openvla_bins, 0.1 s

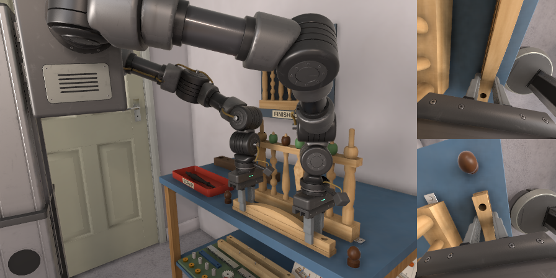R 270 249 734, 5 98 20, -82 15 -56, 26. L 125 216 933, 6 98 20, -81 16 -56, 26. Base. Camera 433, -5 -98 -20

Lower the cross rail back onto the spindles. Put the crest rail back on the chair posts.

127 122 127 128 128 128 1 127 122 127 128 128 128 0 128 128 128
